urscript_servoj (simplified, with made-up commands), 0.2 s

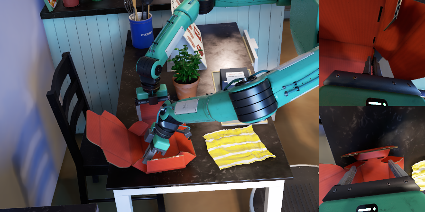R joints 92 -1 -118 60 107 -67 -43, 680 48 89, 0 -1 -100, -99 -16 0, 99. L joints 93 40 -123 94 52 -49 85, 704 271 64, 52 8 -85, -15 99 0, 5. Torso joints 644. Base. Camera 558 1400 1043, 6 -83 -56, -100 -2 -8
right: servoj([1.6068, -0.0137, -2.0643, 1.0395, 1.8650, -1.1730, -0.7420])
right: rq_move(25)
left: servoj([1.6150, 0.6993, -2.1468, 1.6370, 0.9100, -0.8547, 1.4783])
left: rq_move(242)
set_torso([0.644])
set_base([0.000, 0.000, 0.0000])

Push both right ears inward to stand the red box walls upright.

right: servoj([1.5853, -0.0312, -2.0912, 1.0046, 1.8842, -1.1581, -0.7651])
right: rq_move(24)
left: servoj([1.6086, 0.6976, -2.1453, 1.6303, 0.8992, -0.8480, 1.4848])
left: rq_move(208)
set_base([0.000, 0.000, 0.0001])
